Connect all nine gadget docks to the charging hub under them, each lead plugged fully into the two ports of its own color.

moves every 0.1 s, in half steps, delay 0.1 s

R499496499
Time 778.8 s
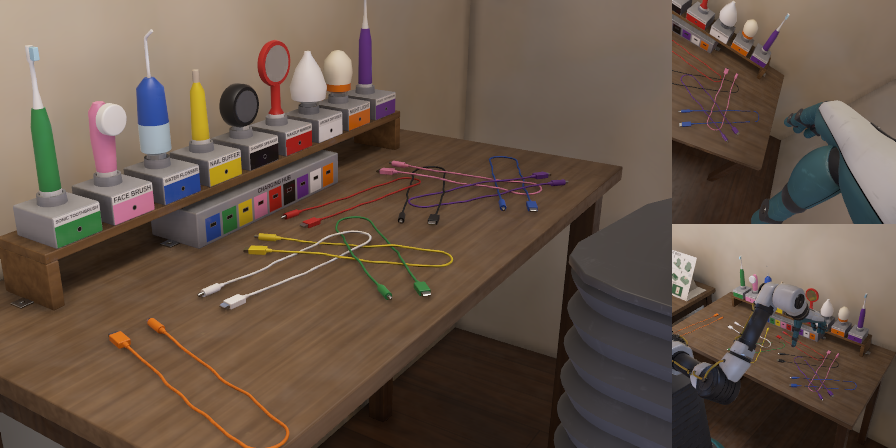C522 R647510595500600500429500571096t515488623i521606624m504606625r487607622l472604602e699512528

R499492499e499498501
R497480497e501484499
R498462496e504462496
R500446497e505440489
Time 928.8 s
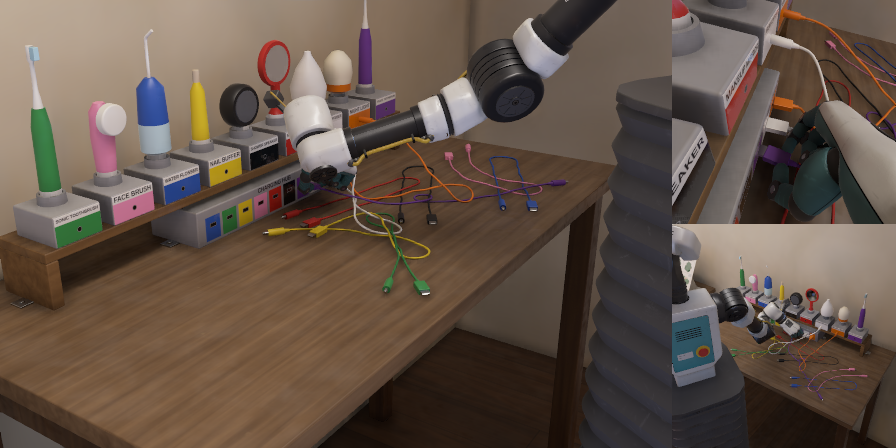C522 R491624604470590531568498573005t518532607i518559609m507545563r490544556l478542551e565564556

hold
hold
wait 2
R506496499
R513496494
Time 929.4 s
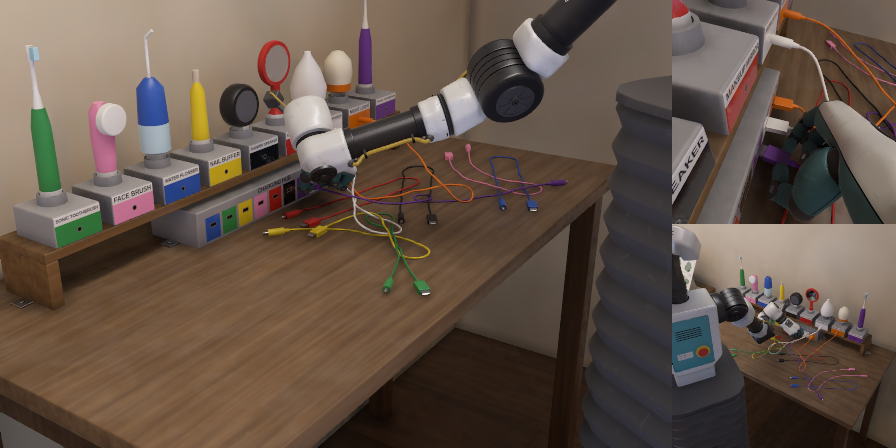C522 R491624604470590531568498573005t519532607i518559609m507545563r490544556l478542551e565564555

R518496489
R518496487t501519489i504482488m500500499r500500499
R514494489t500514493i503486492l500500499
Rt500511494i502489494
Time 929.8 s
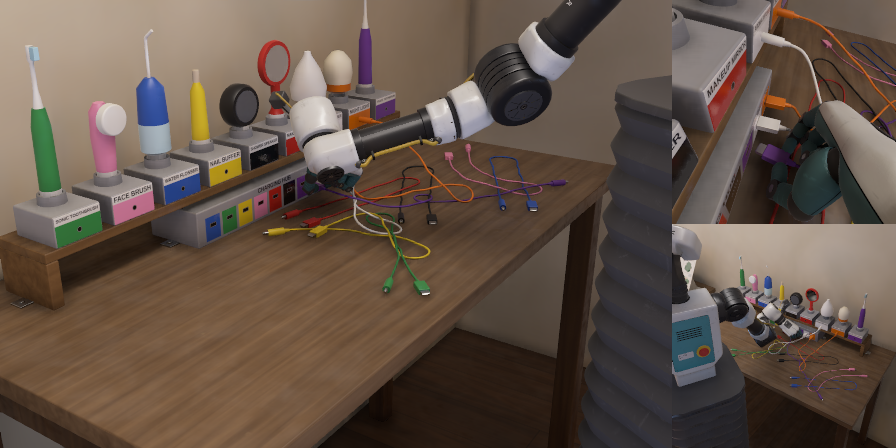C522 R494624603470590531568498573005t519532607i518559609m507545562r490543556l478542551e569565557

Rl501500500
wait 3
R502496500
R504494499
hold
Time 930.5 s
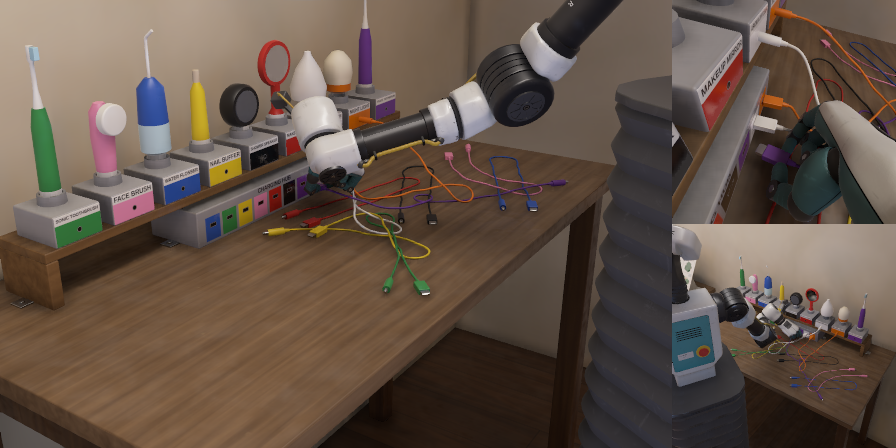C522 R494624603470590531568498573005t519532607i518559609m507545562r490543555l478542550e570566558

hold
R502496500
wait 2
R500496500500496498500
R498496502501490496500
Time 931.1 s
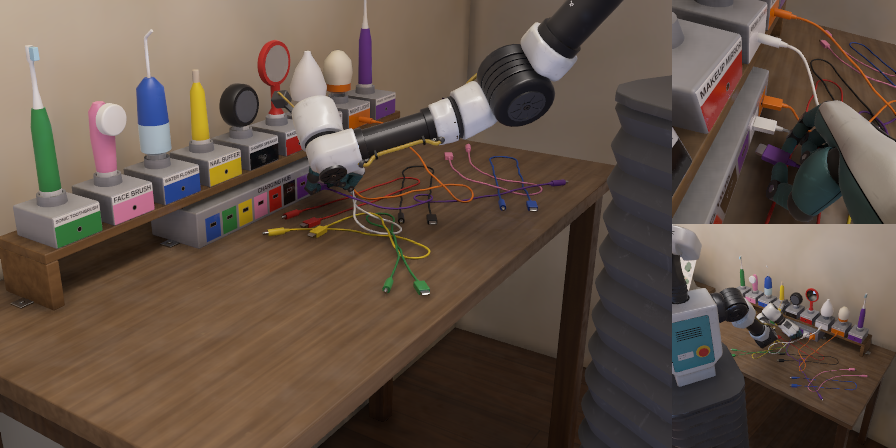C522 R494623603470590531568498573005t519532607i518559609m507545562r490543555l478542550e570566558

R496496503503486493500
R496496503503486493500
R496494501503486493500
R498496502503488495500
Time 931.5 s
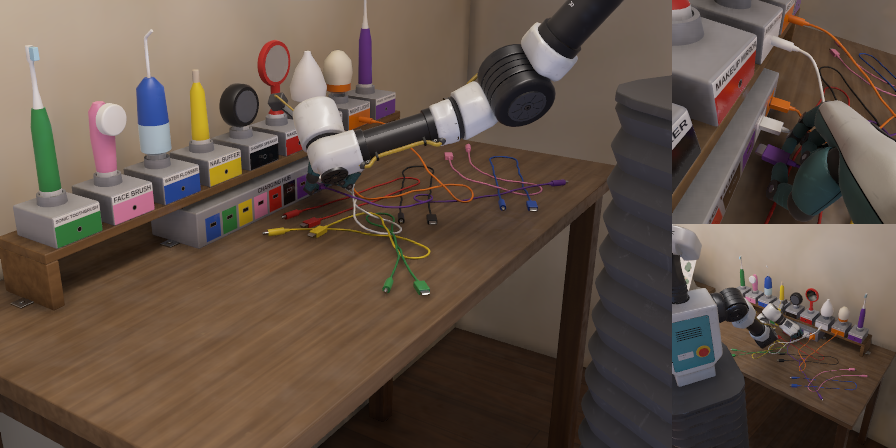C522 R493623603471591530560493580005t519532607i518559609m507545562r490543555l478542550e570566558

R496496503503490495500
R495496505501490496500
R492494503
R494496503
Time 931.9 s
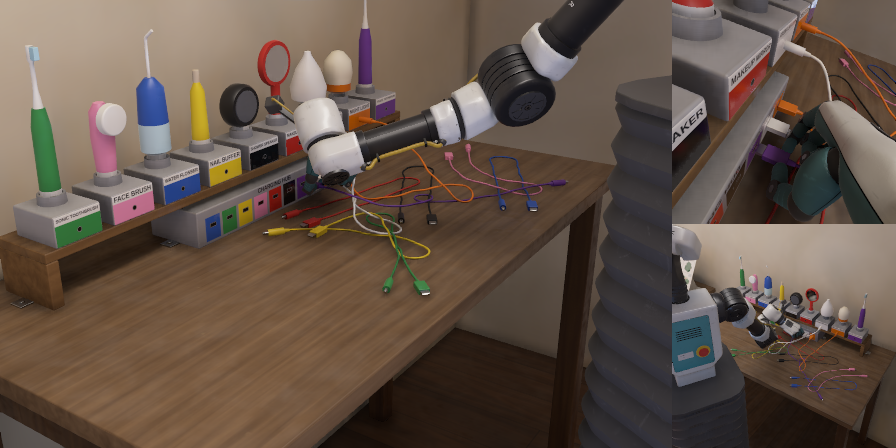C522 R492623604472592529555491583005t519532607i518559609m507545562r490543555l478542550e570566558

R496496503
R496496503
Rt500513493i503487492m500500501
Rt500516492i503485491
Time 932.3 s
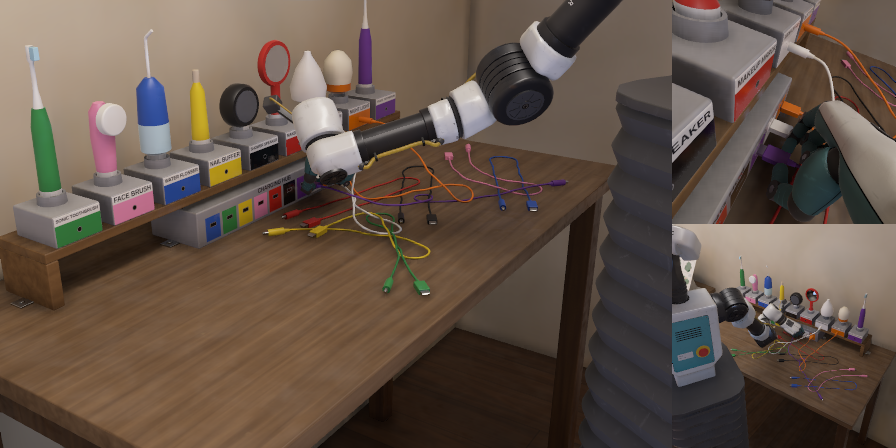C522 R491623605472592529555491583005t519532607i518559609m507545562r490543555l478542550e569565558

Rt500518490i503483489
Rt501519489i501481487
Rt503521488i503479486
Rt503522487i503479485
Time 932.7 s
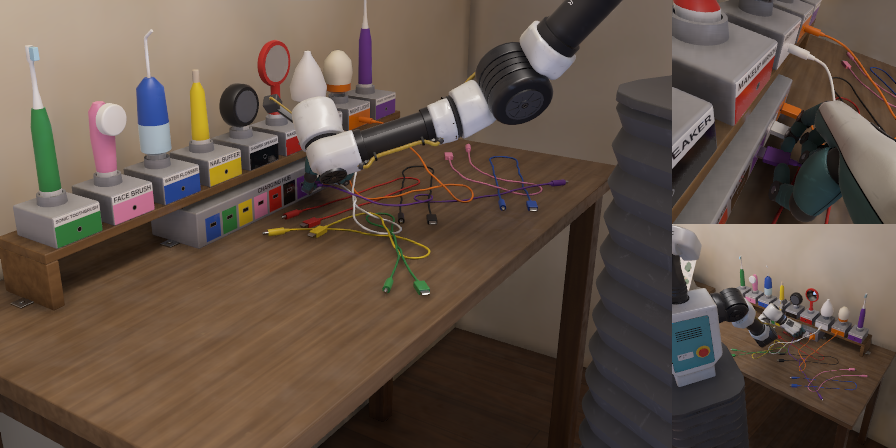C522 R491623605472592529555490583005t517532607i519559609m507545563r490543555l478542550e569565558

R496498499
R496500501
R492500501
R491502504
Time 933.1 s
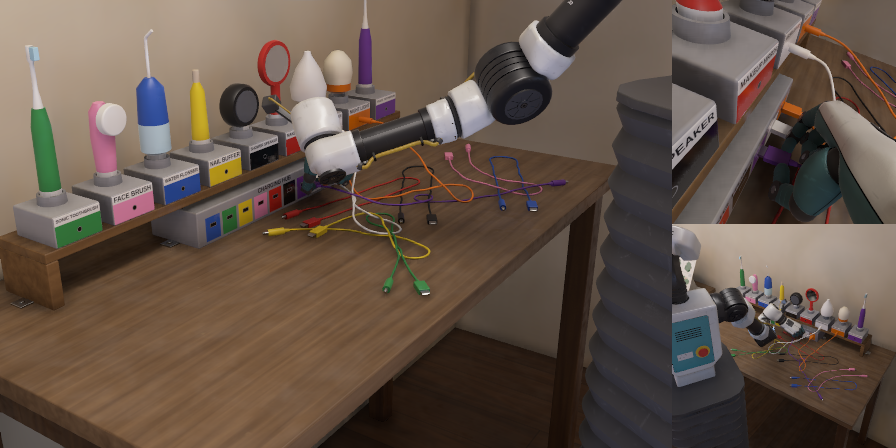C522 R491623605472592529555490583005t517533607i518559609m507545563r490543555l478542550e568565557

R489500504
hold
hold
R494498503
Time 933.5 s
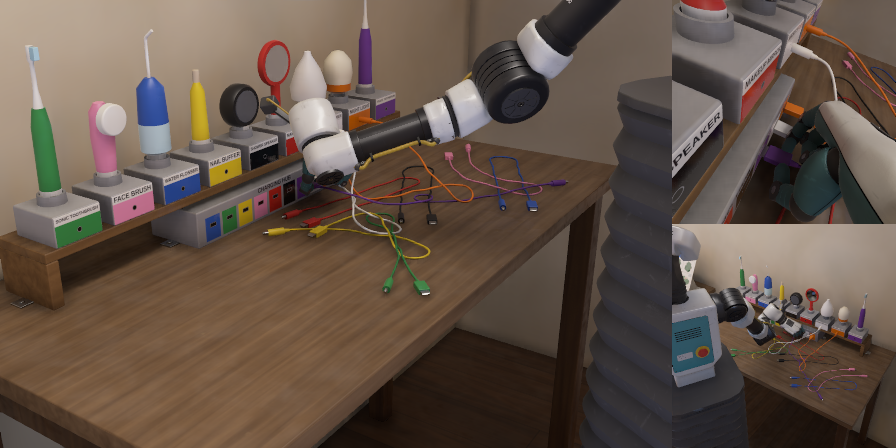C522 R490624605472592529555490583004t517533607i518559609m507545563r490543555l478542550e567564556

hold
hold
hold
hold
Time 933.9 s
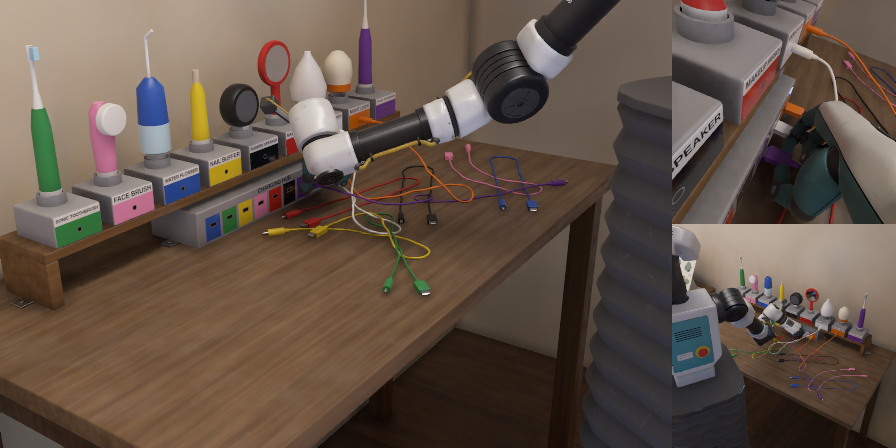C522 R490624605472592529555490583004t517533607i518559609m507545563r490543555l478542550e567564557

R496498501t503517491i503483490
R498498500t501506497i501494497
R500498500500500500500t500499500i500501500
Rt500497500i500503500
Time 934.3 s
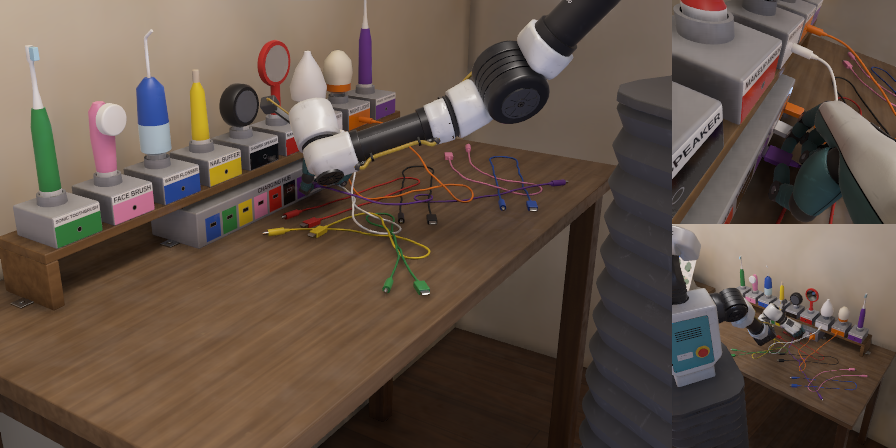C522 R490623605472591529555490583005t517532607i518559609m507545563r490543555l478542550e567565557

R502496498t500494502i500505500
R504496497
R508496497496502503500t500498500i499503500
R513496494495502505500t500501499
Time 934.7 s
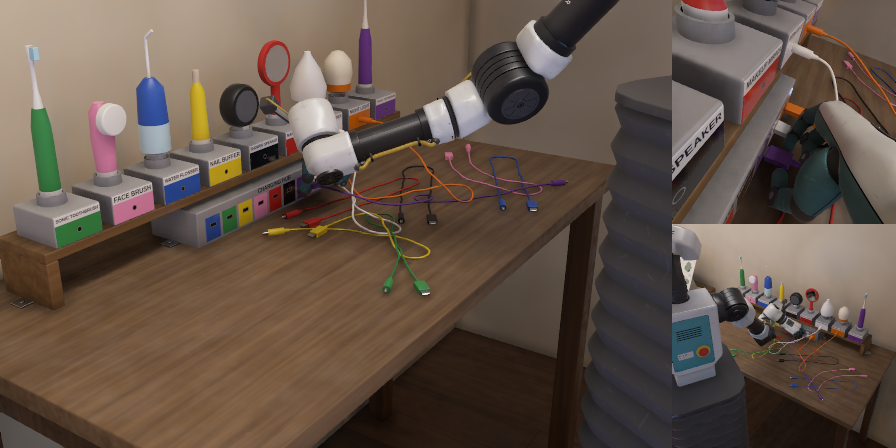C522 R490624605472592529555490583012t517527608i518564608m507545563r490543555l478542550e567565557

R520496488489504508500i499501500
R522496486488504510500
R517496491491504508500i500501500m500499504r500498504l500498503
Rt500500499m500499506r500499503l500499503
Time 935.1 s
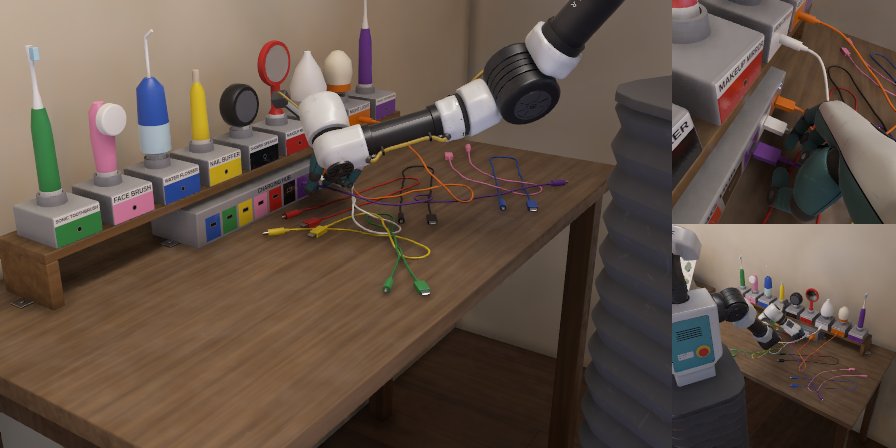C522 R493623603468592524558499582012t517528607i517565608m507545563r490543555l478542550e573566562

Ri500500499m500500506r500498507l501498506
Rm500500506r500499504l501499503
R500496498t501500500m500500505l501498503
Rm500499504r500500502l501499503
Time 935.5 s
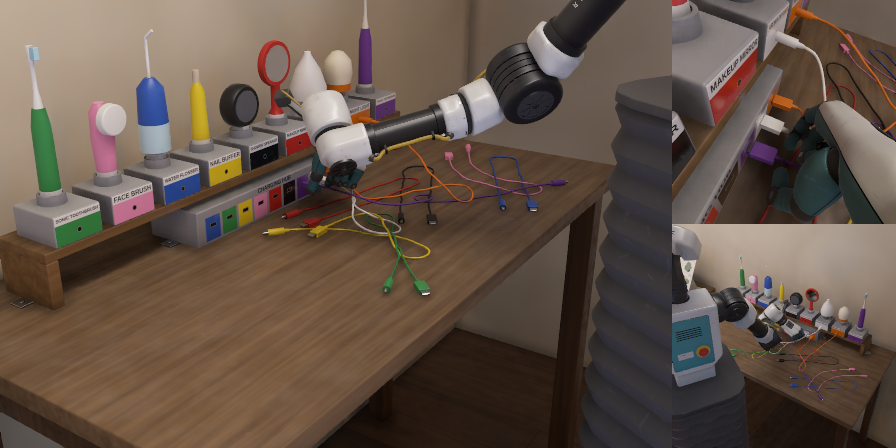C522 R494624603467592523558500581011t517528606i517565608m507544571r490541562l478540556e574566563

Rr500500502
R500496498t500505500i501495500m500500502r500499504l500500503
hold
hold
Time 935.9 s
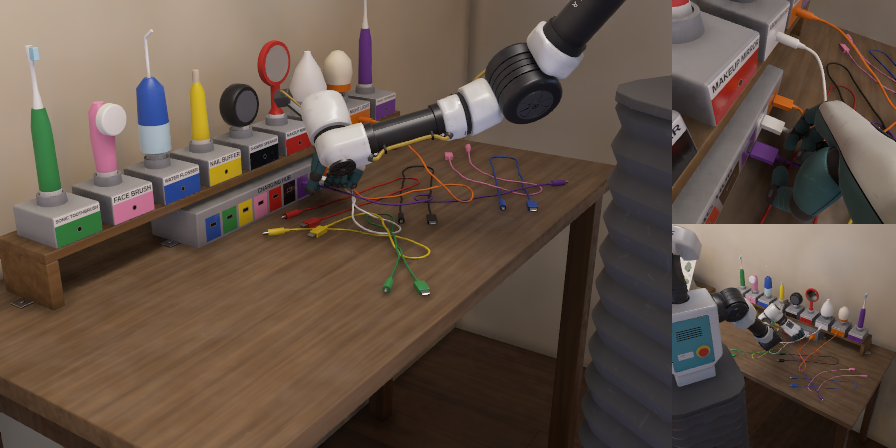C522 R493623603467592523558500581008t518530607i518563608m507544574r490540565l479539559e574566563

R502496498t500502500i500495500
Rt500501500i500495500
Rt500502500i500495500
Rt500503500i501495500
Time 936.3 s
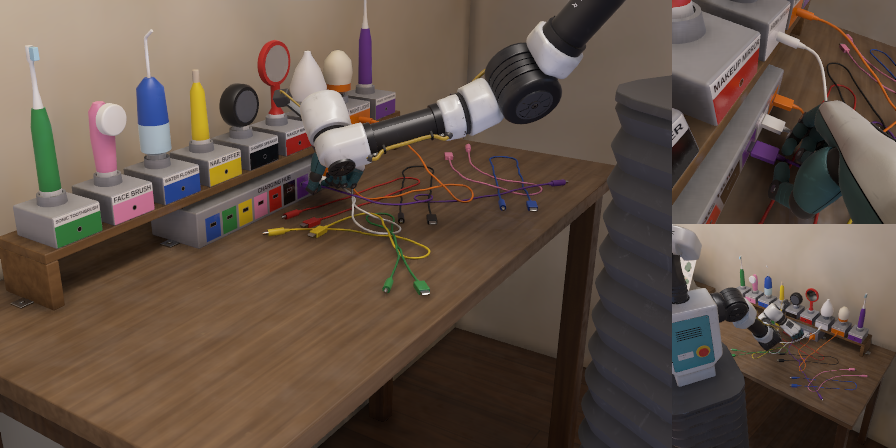C522 R493623603467592523558500581002t518534607i518557608m507544575r490540566l478539560e574566562

Rt500503500i501495500
Rt500503500i501496500
Rt500501500i499500500
Rt500503498i500496498m500500499r500500499l501500499
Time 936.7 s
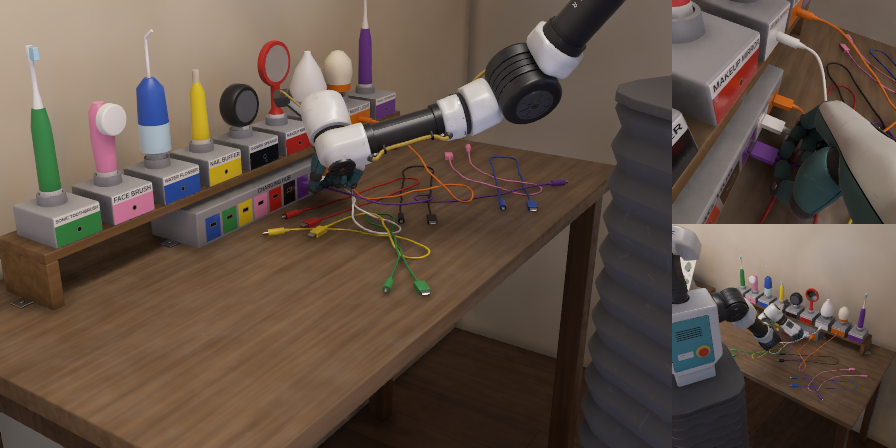C522 R493623603467592523558500581000t517536607i519553609m507544575r490540566l478539560e574566562

Rt501507496i501492496m500500497r500500497l501500497
Rt501510494i502490494
Ri502490494m500500497r500500497
Rm500500497r500500497l501501497
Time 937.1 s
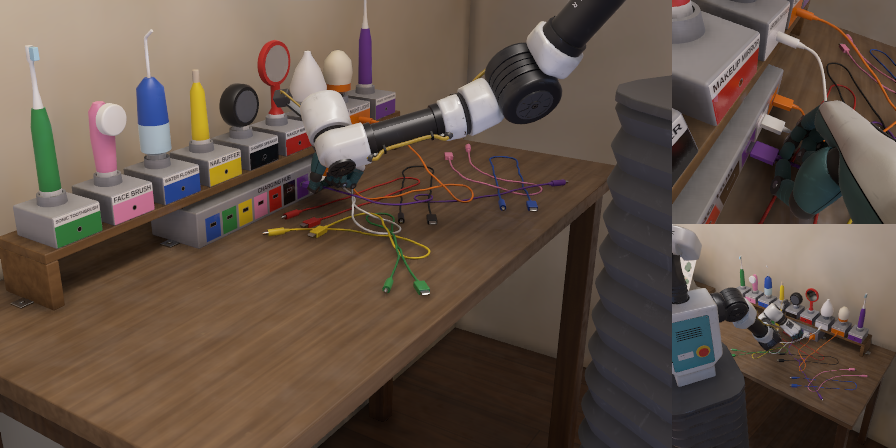C522 R494623603467592523558500581000t518537606i519552608m507544572r490540564l479539557e574566562

Rt501508496i501491495m500500497
Rt501509495i501490494m500500497r500500497
R498494500t501508496i501491495m500500497r500500497l500500498
R494494501t500510495i500490493m500500497l500500498
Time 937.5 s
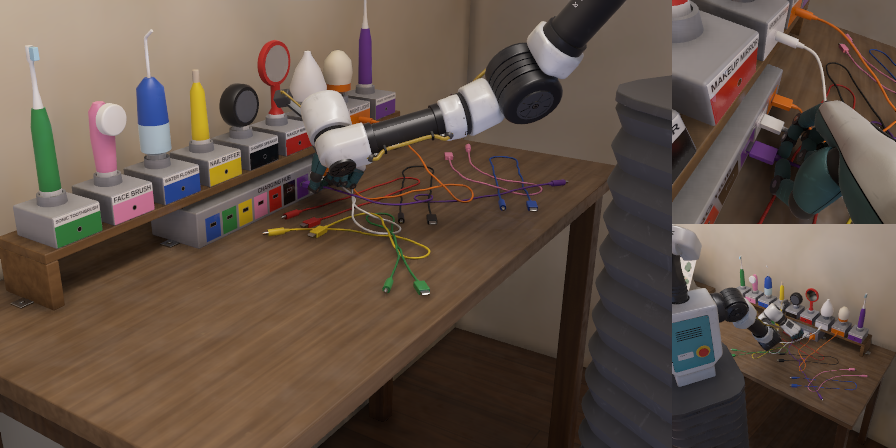C522 R494624603468592523558500581000t518537606i521552609m507544568r490540560l479540554e574566562

R492494501m500500497r500501497l500500498
R492494503m500500497l500501498
R492494503m500500497
hold
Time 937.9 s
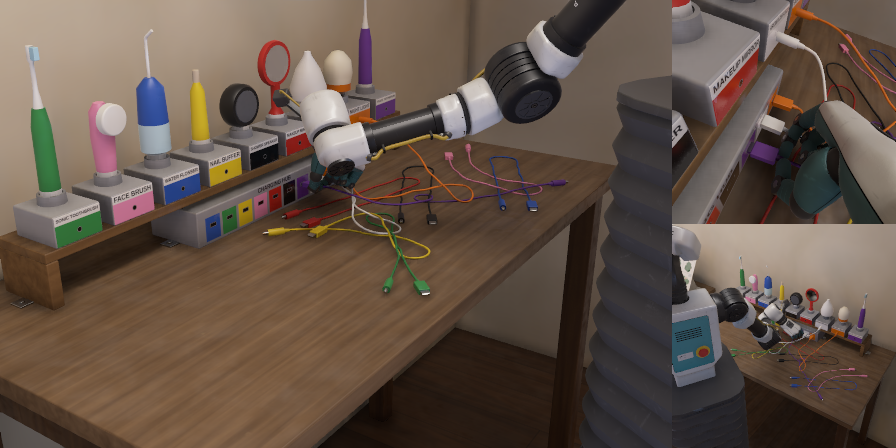C522 R494623603468592523558500581000t517538606i520552609m507544565r490541557l479540552e573566562

R492494501500498502500m500501499r500501499l500501499
hold
hold
Rr499502499
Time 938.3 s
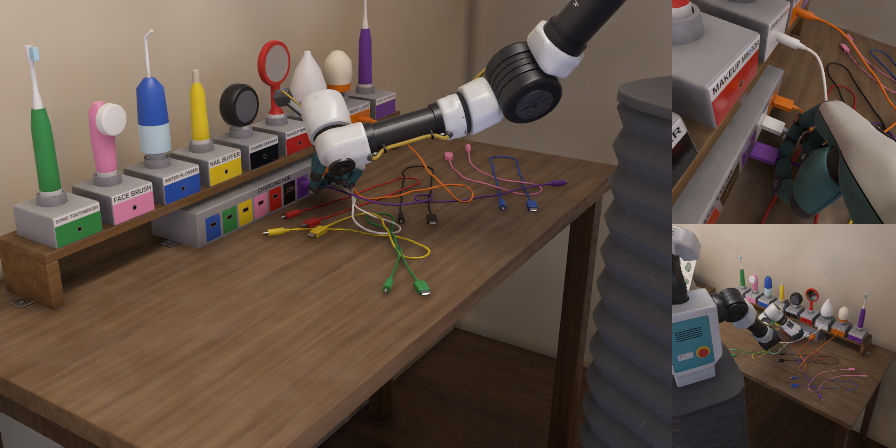C522 R494623603467592523558500581000t517538606i520553609m507545563r490542556l478541551e573566562

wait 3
R492498501
hold
R489498504
R485494505
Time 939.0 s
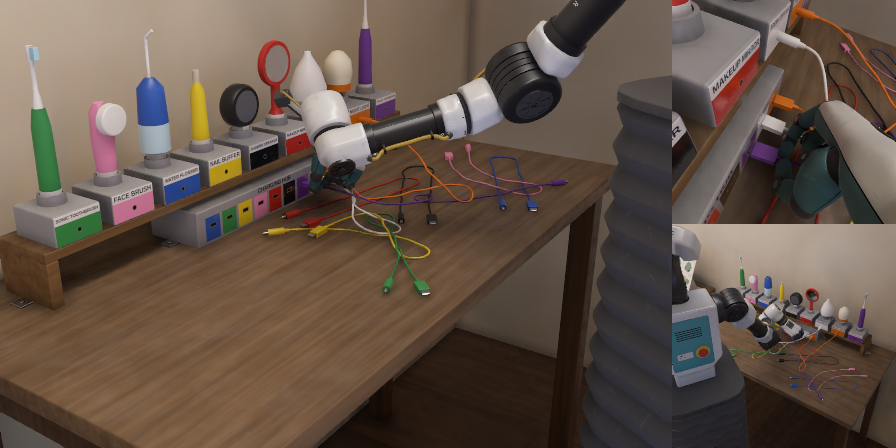C522 R493624603467592523558500581000t517538606i520553609m507545563r490543556l478541551e573566562

R481492506
R477490508
R477490508
hold
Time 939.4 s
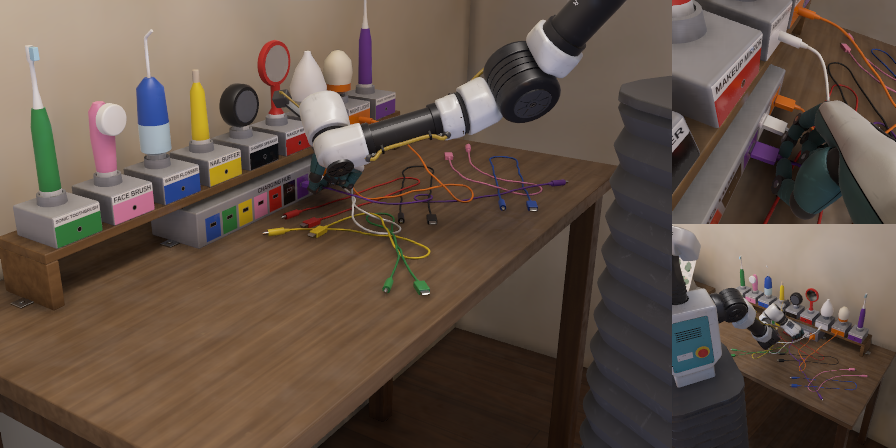C522 R493624604467592523558500581000t517538606i520553608m507545563r490543556l478541551e571565561

hold
hold
R488492502t502508496i501491494r500500501l500500501
R492492501t501503498i500497497m500499505r500499502l501499503
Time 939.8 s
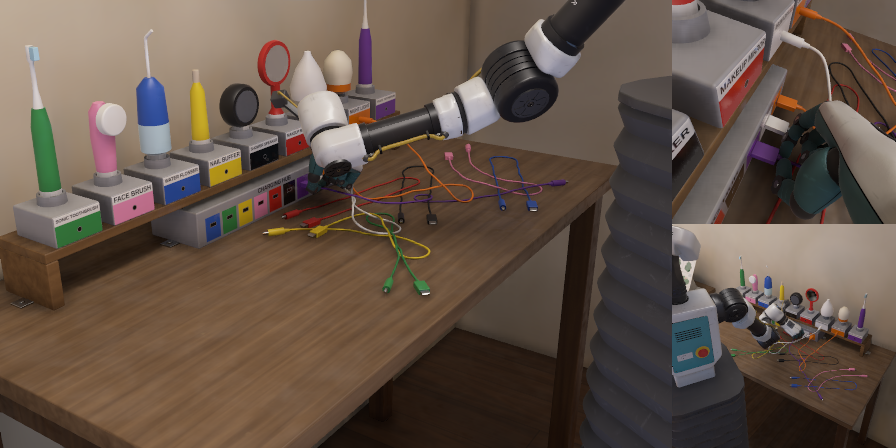C522 R492624604467592523558500581000t517538606i520553608m507545563r490543556l478541551e571565561

R498494500500500500500t501497500i499505499m500498508r500498505l501498507
R502496500t501495501i499508500m500499506r500498508l500498505
R504494497t501495501i499508500m499500506l500499503
R509488496500500498500i499507501m500500502r500499505l500500502
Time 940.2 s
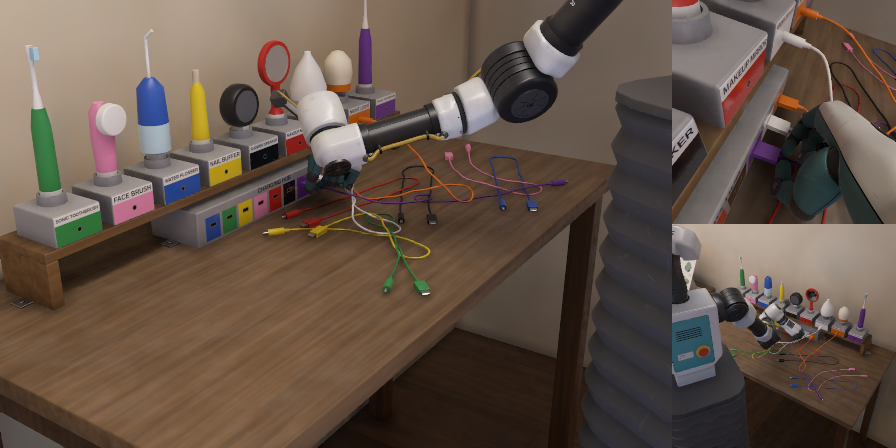C522 R492624604467592523558501581000t517535606i519558607m507543570r490541562l478539557e572566562

R517472491i500502500m500500502r500500502
R525456483m500500502r500500502l501500502
R535442471500492500500t500501500i500498500r500500501
R539438460500480498500t500494500i499506500l501500501
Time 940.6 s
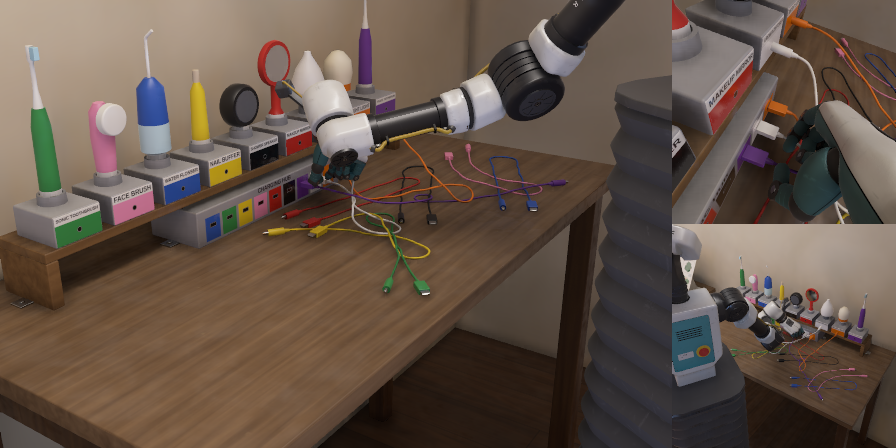C522 R495618602468592523558500581005t518533606i518562608m506543573r490540566l478539558e575566565

R531454458500462498500t500492501i499507500
R515478463497448496500l500500501
R504496467497442496500t500497500
R498500468499440496500
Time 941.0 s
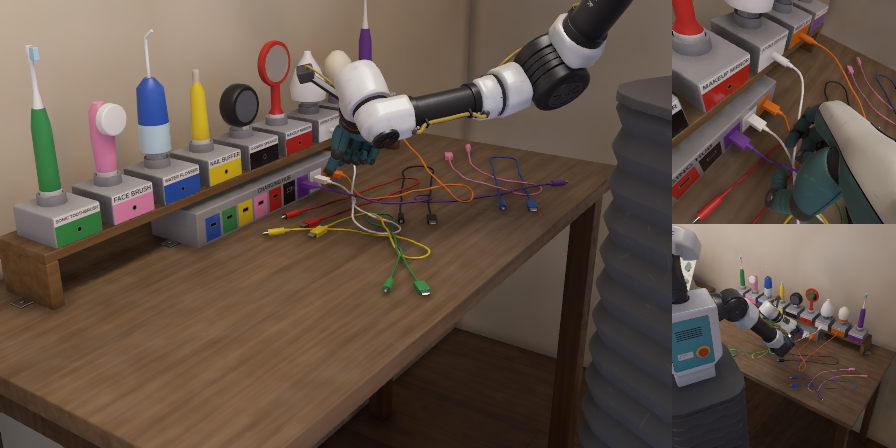C522 R500611594464593512533500594015t517525607i517568608m506543574r490540566l479539559e588565576

R496502466499442496500
R496502468499442496500
R496502468499440496500
R496502468500440498500
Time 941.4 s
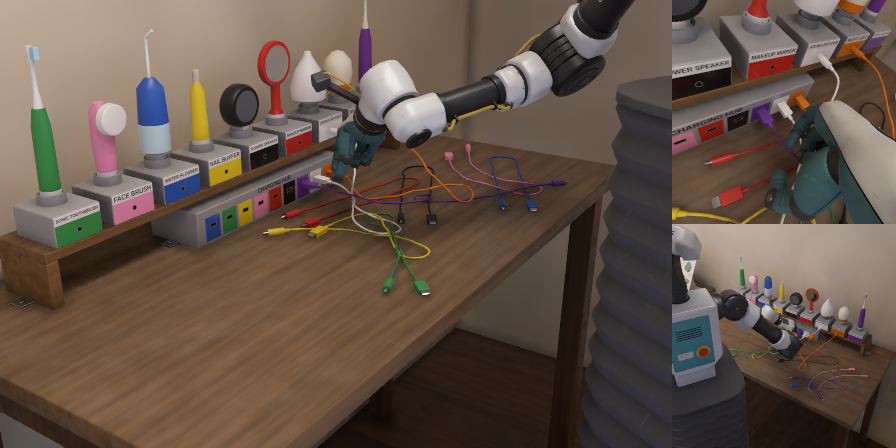C522 R500612587465594497492500600015t518526607i517569608m506543574r490540566l478539560e596561584

R494502469500440498500
R494502467502442498500
R494502467501442496500
R494502467502442498500
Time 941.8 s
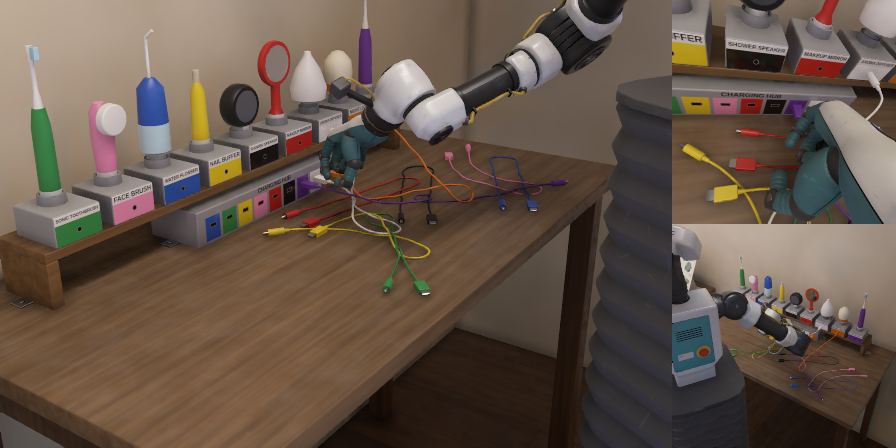C522 R499613579472595483448500585015t518526607i517569608m506543574r490540566l478539560e600552594

R494510469502444498500
R495520472502450498500
R497534482502468498500
R498538490500486500500
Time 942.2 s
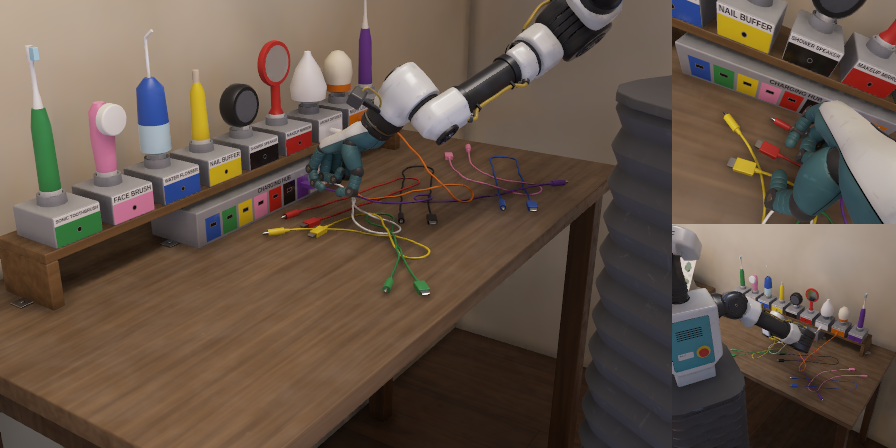C522 R498617574481595476423500564015t518526607i517569608m506543574r490540566l478539560e600549596

R501528494
hold
hold
R500498500
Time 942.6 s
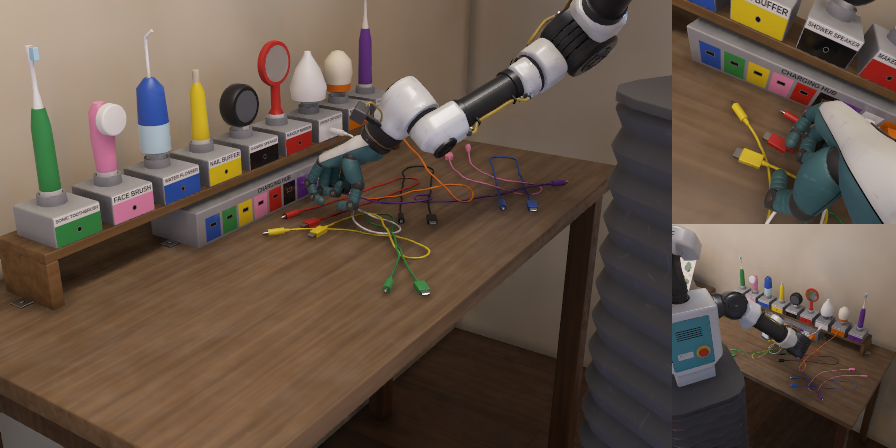C522 R498622573481595476421500562015t518526607i517569608m506543574r490540566l478539560e602554592

hold
R497498494500492500500
R492498489500480500500
R487498484500464500500
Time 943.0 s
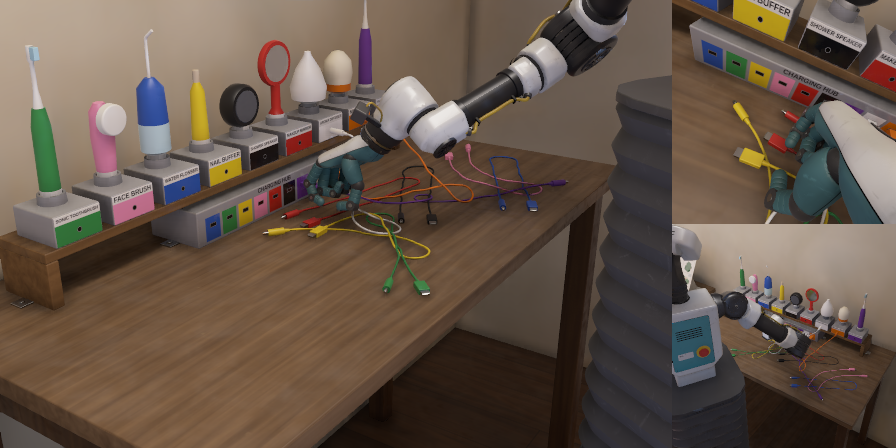C522 R498622573483595474418500557015t518526607i517569608m506543574r490540566l478539560e602554593

R482498479500452500500
R479500475500444502500
R479502475500442502500
R484512479500452502500
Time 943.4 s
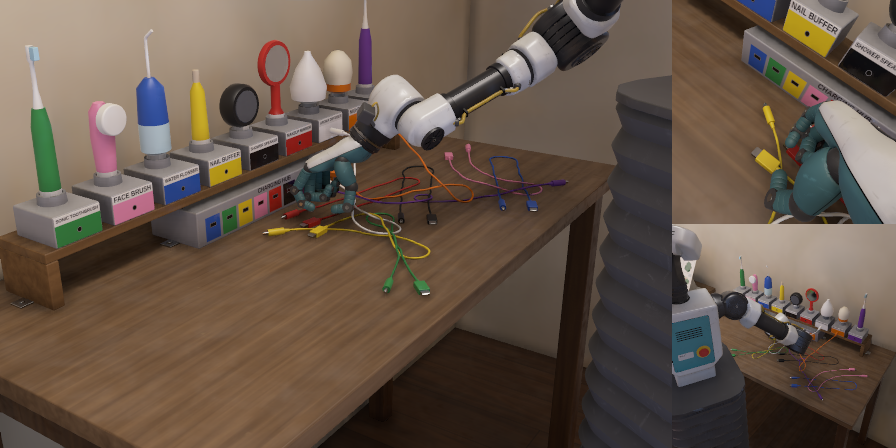C522 R495622569491595470404500529015t518526607i517569608m506543574r490540566l478539560e599552593

R489528486500470500500
R497540492500486500500
R501536496
R501522496
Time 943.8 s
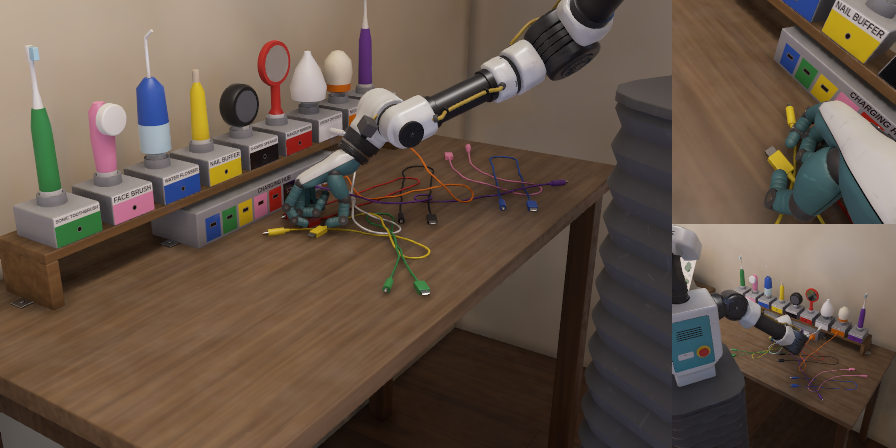C522 R493629567497595469400500510015t518526607i517569608m506543574r490540566l478539560e595555590

R502508498
hold
Rt499500500
hold
